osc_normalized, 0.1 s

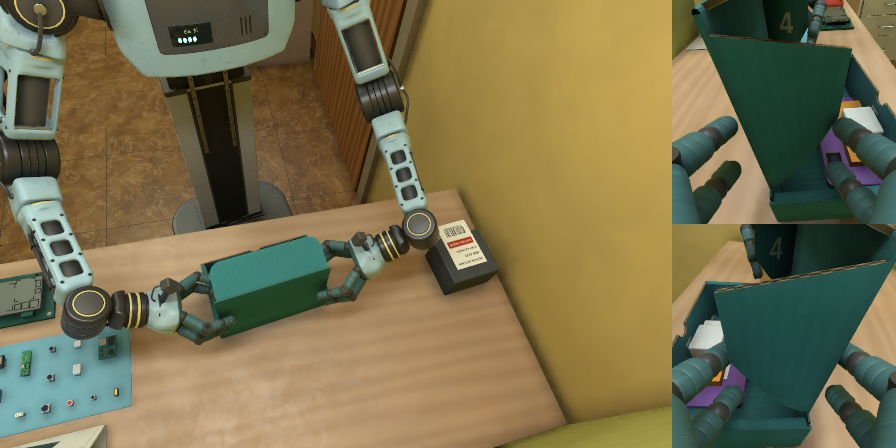R 482 -134 120, 13 89 -44, 99 -10 9, 64, tips 18 -40 131, 19 40 131, -19 40 131, -19 -40 131. L 501 63 120, -5 -90 -44, -99 10 -9, 66, tips 18 42 131, 19 -40 131, -19 -41 131, -19 41 131. Base. Camera 791 -126 915, -43 29 -86, 40 91 11

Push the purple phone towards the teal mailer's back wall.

[-0.014, -0.065, -0.002, 0.000, 0.000, 0.000, -0.13, 0.000, 0.000, 0.000, 0.000, 0.000, 0.000, 0.000, 0.000, 0.000, 0.000, 0.000, 0.000, -0.001, 0.059, -0.001, 0.000, 0.000, 0.000, -0.14, 0.000, 0.000, 0.000, 0.000, 0.000, 0.000, 0.000, 0.000, 0.000, 0.000, 0.000, 0.000, 0.000, 0.000, 0.000]
